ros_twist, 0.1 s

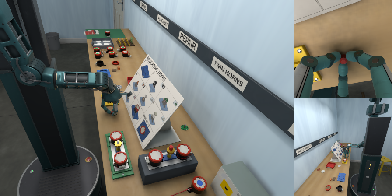R 65 372 15, 0 0 -100, 71 -71 0, 13, tips 0 -14 152, 13 8 152, -14 8 153. Base. Camera 811 277 685, -74 29 -60, 30 95 8

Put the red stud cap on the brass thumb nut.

twist: {linear: {x: 0.001, y: -0.005, z: -0.003}, angular: {x: 0.00, y: 0.00, z: 0.00}}
gripper: {position: 0.000}
thumb: {thumb_x: 0.000, thumb_y: 0.000, thumb_z: 0.000}
index: {index_x: 0.000, index_y: 0.000, index_z: 0.000}
middle: {middle_x: 0.000, middle_y: 0.000, middle_z: 0.000}
cmd_vel: {linear: {x: 0.000, y: 0.000}, angular: {z: 0.00}}
